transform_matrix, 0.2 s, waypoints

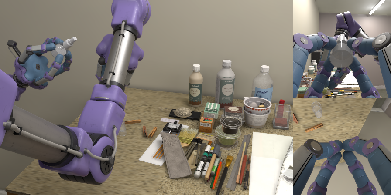R 686 -212 189, 26 36 -90, 50 75 44, 7, tips 0 -11 179, 14 1 180, 0 15 179, -15 0 179. L 660 -54 288, -10 -82 57, -65 48 58, 33, tips 0 25 178, 27 0 178, 0 -27 179, -26 0 178. Camera -239 -602 601, 87 26 -42, 28 -96 -2
right matrix: -0.827 0.500 0.258 0.686 0.562 0.745 0.359 -0.212 -0.013 0.442 -0.897 0.189; gripper: 0.007; thumb: 0.000 -0.011 0.179; index: 0.014 0.001 0.180; middle: 0.000 0.015 0.179; ring: -0.015 0.000 0.179
left matrix: 0.751 -0.653 -0.098 0.660 0.315 0.485 -0.816 -0.054 0.581 0.582 0.570 0.288; gripper: 0.033; thumb: 0.000 0.025 0.178; index: 0.027 0.000 0.178; middle: 0.000 -0.027 0.179; ring: -0.026 0.000 0.178

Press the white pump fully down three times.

right matrix: -0.864 0.430 0.260 0.680 0.502 0.710 0.494 -0.201 0.028 0.558 -0.830 0.229; gripper: 0.000; thumb: 0.000 -0.005 0.178; index: 0.008 0.000 0.179; middle: 0.000 0.010 0.179; ring: -0.010 0.000 0.179
left matrix: 0.751 -0.653 -0.098 0.660 0.315 0.485 -0.816 -0.054 0.580 0.581 0.570 0.288; gripper: 0.018; thumb: 0.000 0.003 0.166; index: -0.004 0.001 0.160; middle: 0.002 0.004 0.161; ring: 0.005 0.000 0.160
